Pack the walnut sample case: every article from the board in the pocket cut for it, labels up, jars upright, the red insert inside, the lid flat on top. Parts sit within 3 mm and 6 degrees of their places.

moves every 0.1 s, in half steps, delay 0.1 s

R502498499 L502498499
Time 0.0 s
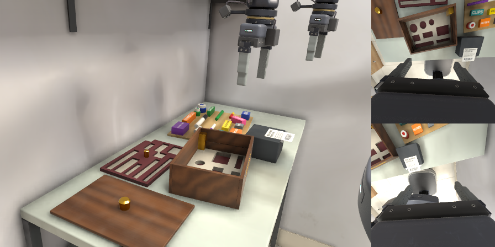C521 R606527482500600500558500582110e681461461 L543535422500600500558500582110e583462356

R502504499 L502504499
R502516499e498518501 L502516499e498518501
R502532499e500536500 L501532497e500536500
R501544497e500544500 L501544497e500544500
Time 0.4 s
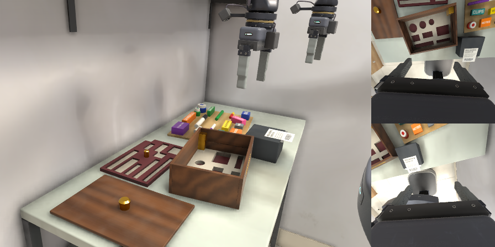C521 R606531482500600500558500582110e681464461 L543539422500600500558500582110e583465356

R501552497e498542501 L502552499e498544501
R502548499e498542501 L502548499e498542501
R502538499e500540500 L502538499e500540500
R502538499e500542500 L502538499e500540500
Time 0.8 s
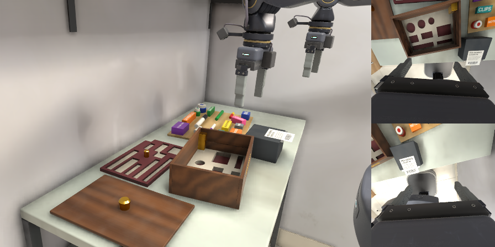C521 R606541482500600500558500582110e681473461 L543550422500600500558500582110e583475356

R502538499e500542500 L502538499e500542500
R502536499e500542500 L501536497e500542500
R501526497e500540500 L501526497e502540499
hold
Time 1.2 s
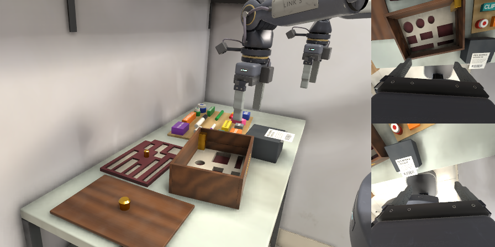C521 R606549482500600500558500582110e681482461 L543558422500600500558500582110e583483356

hold
R502498499
L502502499
hold
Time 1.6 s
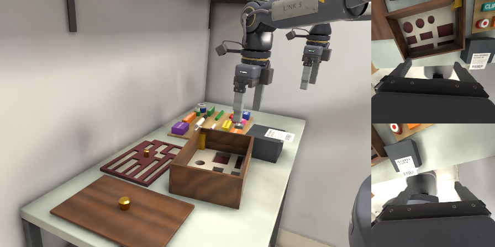C521 R606549482500600500558500582110e681483461 L543558422500600500558500582110e583484356

B501500501
B505499509
B513497525
B523494542
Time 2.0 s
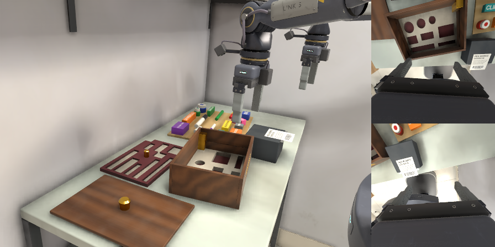C521 R601549482500600500555500584110e676483464 L541558420500600500555500584110e582484356

B530493554
B534493563
B535493566
B534493563
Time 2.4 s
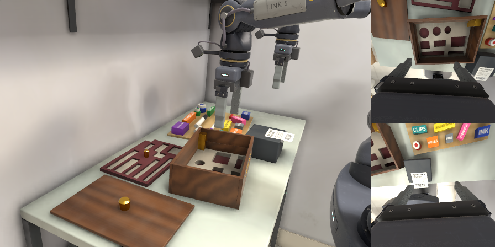C521 R573549481500600500539500592110e651483477 L525558409500600500539500592110e578484353

B529494553
B523495542
B513497524
hold
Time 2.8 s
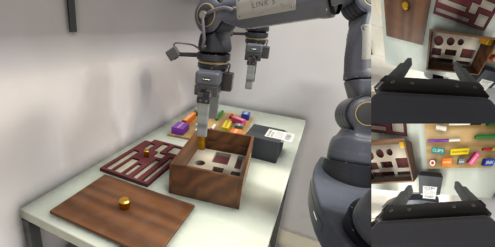C521 R554549477500600500527500596110e632483482 L515558400500600500527500596110e575484351

hold
hold
hold
R494524501500500500460 L486502481
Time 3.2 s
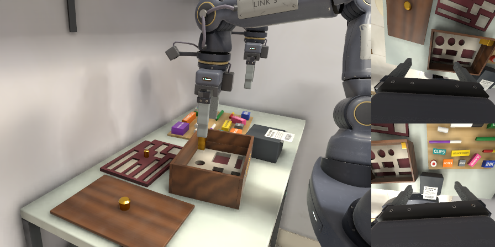C521 R555549477500600500527500596110e632483482 L516558400500600500527500596110e575484351

R489550505500502500460 L470502460
R481576507500502500460 L456506440
R477590509500502500500 L446508428
R477600509501502502460 L439508420
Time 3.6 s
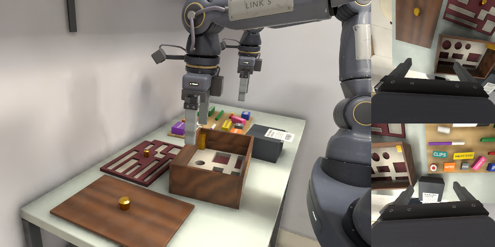C521 R551565479501600500528500596089e625484484 L506559388500600500527500596110e573485348

R480604510501502502460 L438508419
R487598506500502500470 L437508417
R494584501 L437508417
R500562500 L436508415
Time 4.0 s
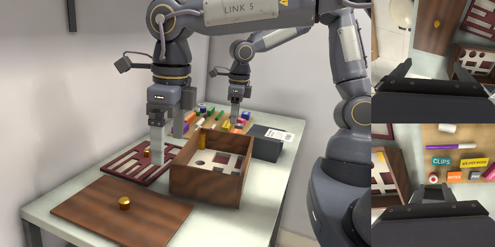C521 R547586480501600500529500596044e614488487 L492561370500600500527500596110e566489346

R502538499499500503500 L437508417
R502516499 L440508422
L446508428
L457506442
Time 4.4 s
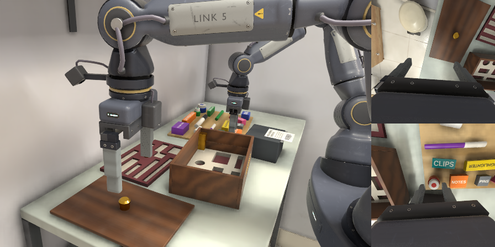C521 R547592480500600500529500596044e611489488 L479563352501600500527500596110e556496344

R503500501 L469502458
L485500479
hold
hold
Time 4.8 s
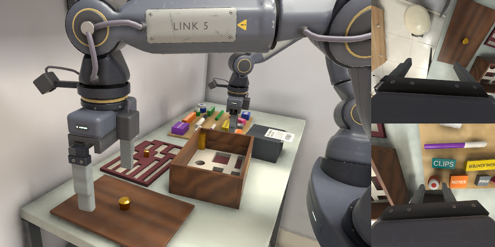C521 R547592480500600500529500596044e611489488 L474564347500600500527500596110e552499343

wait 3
R502498499 L503498501
L503496501
hold
R503498501 L503498501
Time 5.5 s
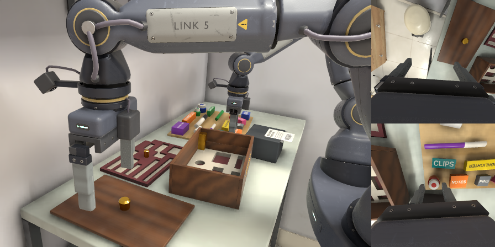C521 R547592480500600500529500596044e611489487 L474564347500600500527500596110e553499343

hold
hold
R503510501
R504520502
R504520502500502500500
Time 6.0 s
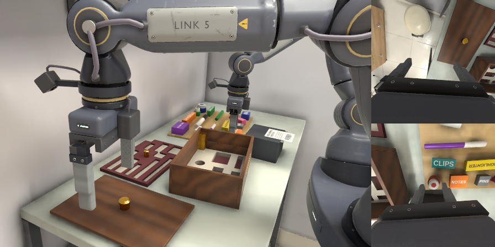C521 R547593480500600500529500596044e610489488 L474564347500600500527500596110e553499343

R503516501500502500482
R500510500
R500504500
hold
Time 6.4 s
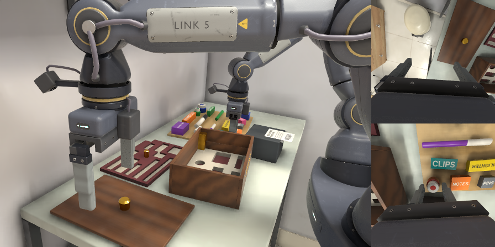C521 R547596480500600500530500595038e609490488 L474564347500600500527500596110e553499343

hold
hold
R503476501
R502452499
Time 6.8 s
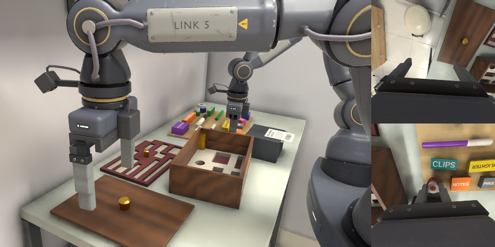C521 R548595480500600500530500595029e610489488 L474564347500600500527500596110e553499343

R500426496
R496412490
R485410472
R471422450
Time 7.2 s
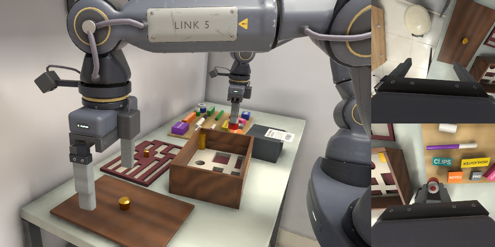C521 R546578478500600500530500595029e617486485 L475563347500600500527500596110e553499343

R459446429
R454470418
R451486413
R450496411
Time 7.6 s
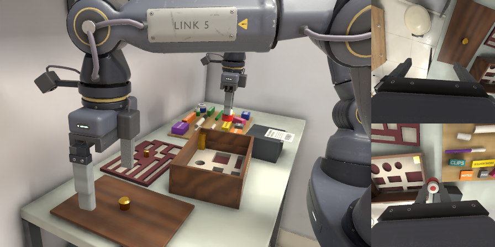C521 R536569460500600500530500595029e608487481 L474564347500600500527500596110e553499343

R449500409
R450500411
R451500413
R450502411
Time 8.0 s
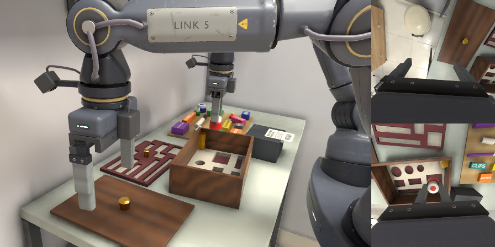C521 R524569441500600500530500595029e593491472 L474564347500600500527500596110e553499343

R450510411e431534453
R453522421
R468544445
R486562473 L503498501
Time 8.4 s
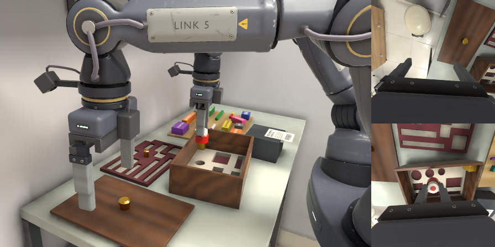C521 R514575424500600500530500595029e580498462 L474564347500600500527500596110e553499343

R497572492
R502572499
R502556503
R502536503
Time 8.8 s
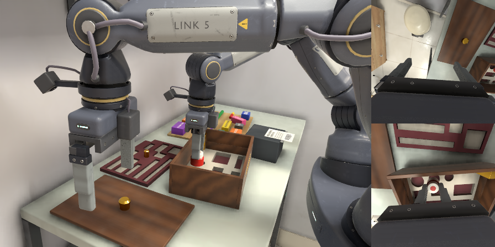C521 R513590422500600500530500595029e575502461 L474564347500600500527500596110e553499343

R503516501
hold
hold
hold
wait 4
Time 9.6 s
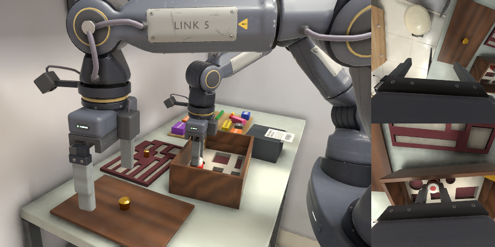C521 R514592422500600500530500595029e575503461 L474564347500600500527500596110e553499343

R500500504501498502500
R501504509
hold
hold
R503502501
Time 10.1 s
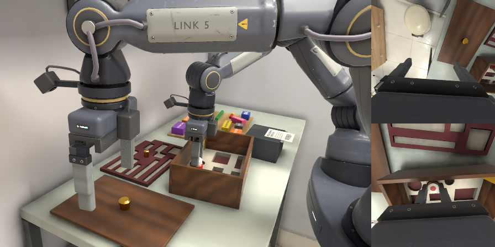C521 R513593423499600500529500596029e575503461 L474564347500600500527500596110e553499343

R503508501
R503514501
R503516501
R501510502
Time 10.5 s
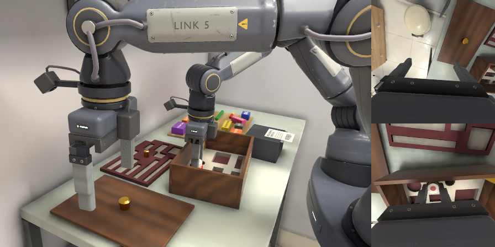C521 R514595423500600500529500596029e574504461 L474564347500600500527500596110e553499343

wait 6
R503498501
hold
hold
R503498501500500500503
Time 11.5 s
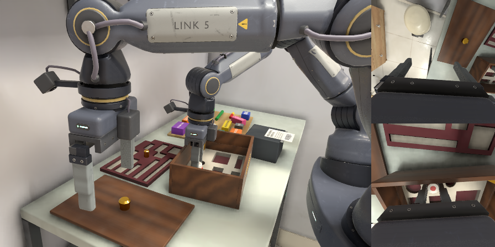C521 R513596423499600500529500596029e574504461 L474564347500600500527500596110e553499343

hold
hold
hold
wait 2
R501474502
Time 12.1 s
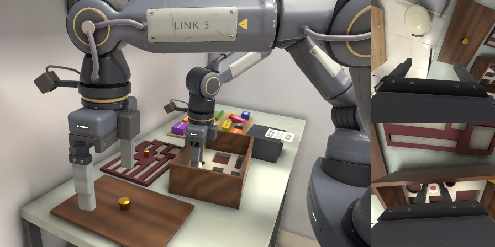C521 R514596423500600501529500596032e574504461 L474564347500600500527500596110e553499343

R501446502
R503426501
R505420509500500500504
R506434543500502500500
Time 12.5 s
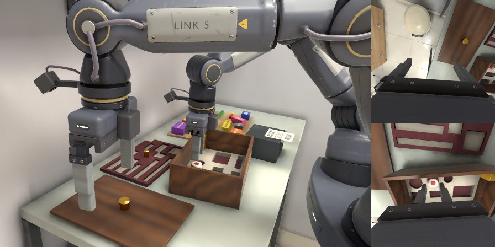C521 R514584424499600500529500596032e579499462 L474564347500600500527500596110e553499343

R506454578
R507474602500502500500
R506488609500502500500
R508496612500502500500e525498555
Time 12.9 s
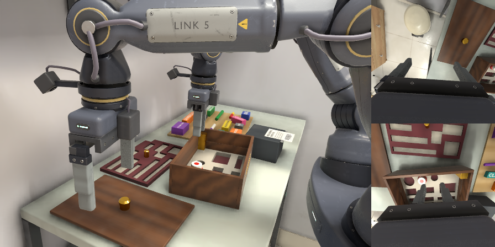C521 R515575441499600500531500595036e586496472 L474564347500600500527500596110e553499343

R508498612500502500500
R508500612500504500500
R507500611
R507498611500502500500
